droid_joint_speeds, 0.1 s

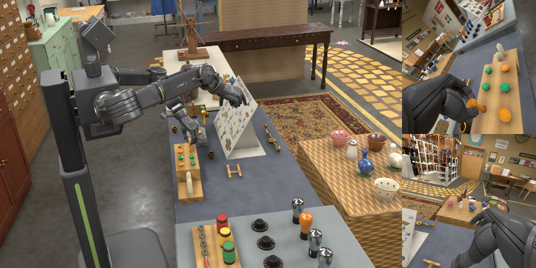R joints 3 112 8 112 99 -49 65, 501 -360 398, 21 44 -87, 90 -44 0, 53, tips 12 -5 104, 12 84 105, 5 37 62, -8 34 55, -18 33 50. L joints 76 19 -93 114 50 -60 44, 399 -102 138, 0 0 -100, -51 86 0, 15, tips 13 -24 104, 20 -52 105, 5 -53 105, -8 -33 51, -17 -33 46. Torso joints 704. Base. Camera -21 -1568 961, 27 84 -46, 94 -34 -7

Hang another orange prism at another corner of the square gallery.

[0.00, 0.01, 0.02, -0.01, 0.02, -0.01, -0.01, 0.35, 0.000, 0.000, 0.000, 0.000, 0.000, 0.000, 0.000, 0.000, 0.000, 0.000, 0.000, 0.000, 0.000, 0.000, 0.000, 0.43, 0.00, 0.25, 0.08, 0.55, -0.18, -0.02, 0.99, 0.007, -0.017, -0.002, 0.000, 0.000, 0.000, 0.000, 0.000, 0.000, 0.001, 0.001, -0.016, 0.001, 0.004, -0.010, -0.008, 0.000, 0.000, 0.00]
